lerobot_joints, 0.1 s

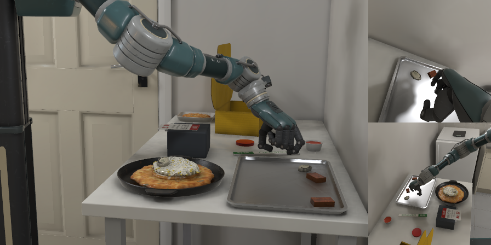R joints 44 31 -66 76 15 -75 90, 609 -195 47, -1 0 -100, 76 -65 -1, 23, tips 17 20 107, 17 73 108, 7 43 74, -10 41 66, -21 39 59. Torso joints 855. Base. Camera 287 -1330 369, 7 98 -20, 100 -7 0
{"j1.pos": 43.8, "j2.pos": 31.3, "j3.pos": -66.5, "j4.pos": 76.3, "j5.pos": 15.5, "j6.pos": -75.5, "j7.pos": 90.1, "grip.pos": 24, "thumb_x.pos": 17.2, "thumb_y.pos": 20.4, "thumb_z.pos": 106.5, "index_x.pos": 16.8, "index_y.pos": 73.1, "index_z.pos": 107.9, "middle_x.pos": 6.6, "middle_y.pos": 43.1, "middle_z.pos": 73.9, "ring_x.pos": -9.7, "ring_y.pos": 40.6, "ring_z.pos": 66.2, "little_x.pos": -21.5, "little_y.pos": 39.0, "little_z.pos": 59.5, "t1.pos": 854.5, "forward.pos": 0.0, "left.pos": 0.0, "turn_left.pos": 0.0}

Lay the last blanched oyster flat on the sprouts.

{"j1.pos": 48.0, "j2.pos": 24.3, "j3.pos": -66.3, "j4.pos": 62.5, "j5.pos": 15.8, "j6.pos": -71.8, "j7.pos": 88.2, "grip.pos": 24, "thumb_x.pos": 17.1, "thumb_y.pos": 20.3, "thumb_z.pos": 106.5, "index_x.pos": 16.8, "index_y.pos": 73.2, "index_z.pos": 107.9, "middle_x.pos": 6.6, "middle_y.pos": 43.2, "middle_z.pos": 74.0, "ring_x.pos": -9.7, "ring_y.pos": 40.6, "ring_z.pos": 66.3, "little_x.pos": -21.3, "little_y.pos": 39.0, "little_z.pos": 59.5, "t1.pos": 854.7, "forward.pos": 0.0, "left.pos": 0.0, "turn_left.pos": 0.0}
